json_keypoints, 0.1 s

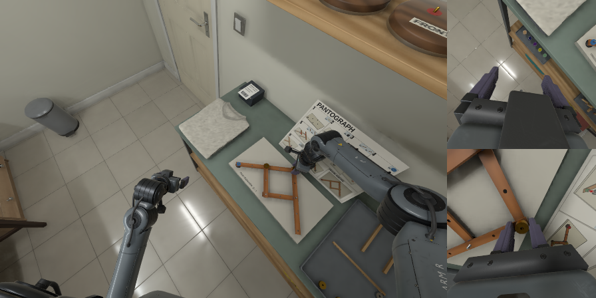R 569 -275 54, 0 0 -100, 99 -14 0, 33. L 369 261 158, 47 2 -88, 1 -100 -2, 94. Base. Camera 220 14 861, 42 10 -90, 23 -97 0
{"right": {"points": [568.6, -275.6, 173.6, 542.4, -271.3, 53.6, 594.8, -278.8, 53.6]}, "left": {"points": [312.3, 258.3, 263.4, 369.0, 203.6, 156.5, 368.3, 317.6, 158.5]}, "base": [0.0, 0.0, 0.000]}

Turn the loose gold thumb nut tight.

{"right": {"points": [568.7, -275.7, 173.7, 558.8, -273.7, 53.7, 578.6, -276.5, 53.7]}, "left": {"points": [312.3, 258.4, 263.4, 369.0, 203.7, 156.5, 368.4, 317.6, 158.6]}, "base": [-0.1, -0.1, 0.000]}
